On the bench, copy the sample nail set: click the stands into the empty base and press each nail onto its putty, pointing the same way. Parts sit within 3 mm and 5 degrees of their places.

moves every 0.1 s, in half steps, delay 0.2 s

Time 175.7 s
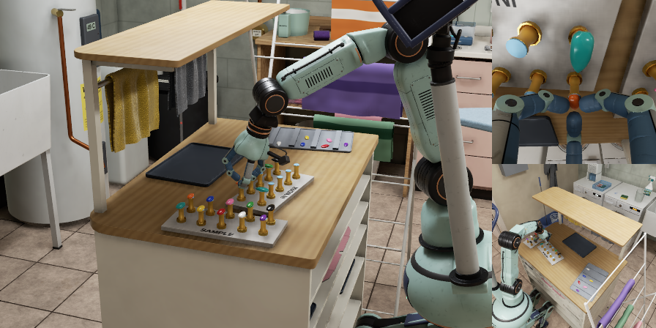C521 R495674662470595512422483439011t500485633i514507633m491505630e593583668

hold
hold
hold
Rt500501499i498498499
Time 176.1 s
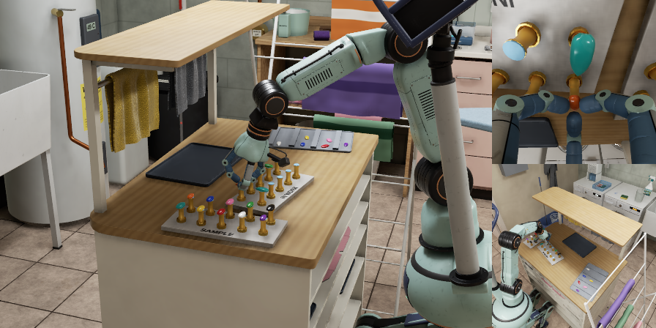C521 R495675662470595512423483439011t500485632i514508632m491505630e593583668

Rt500500501i499500500
Rt500498500i502501500m498501500
Rt500497500i503501500m497502500
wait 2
R500498500t500498501i500500501m498501501
R500490500m497501501
R500482500m497502501
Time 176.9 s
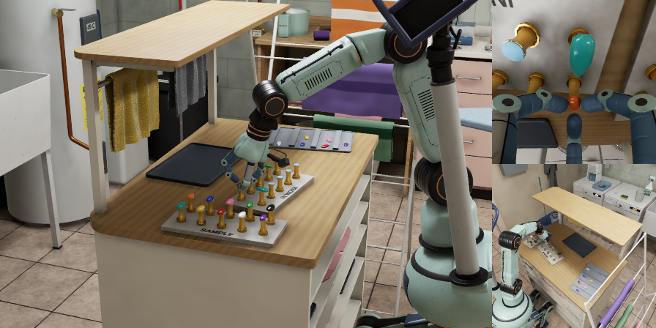C521 R495675662470595512422483439016t500483632i516509632m489507630e593583668

R500476500m497501502
R500480500
Rm499501501
hold
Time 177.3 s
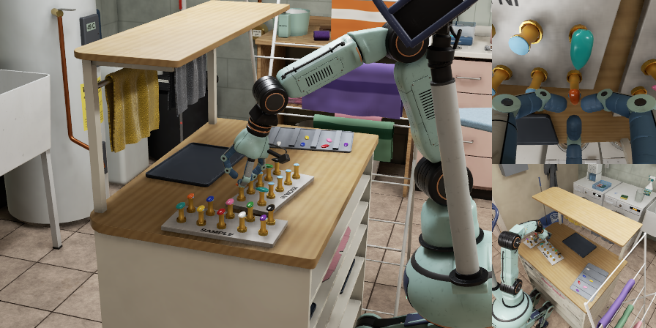C521 R495672662470595512423483439019t500482633i515509633m486508631e594583668

hold
R501510498500496500500
R501518498500490500500
R501518498
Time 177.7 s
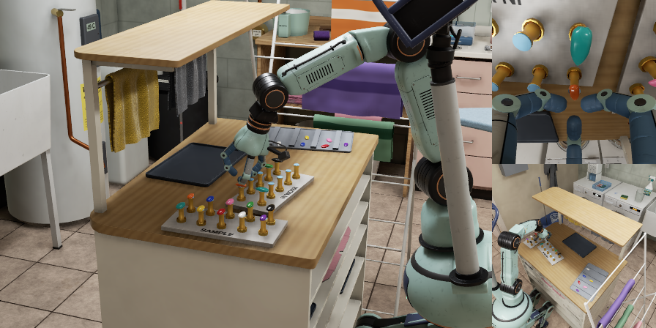C521 R495671662470595512422483439019t500482633i515509633m485509632e594583668

R500512500
R500506500
R500502500
hold
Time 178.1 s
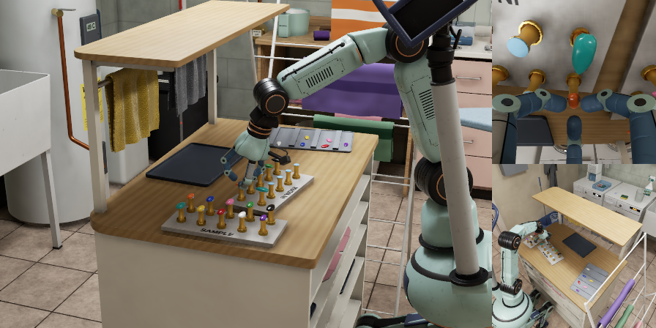C521 R495674662469595511425483436020t500482633i515509633m485509632e594583668

hold
Rt500505500i495497500m504497500
hold
Rt500505500
Rt500500499i498499498m501500499
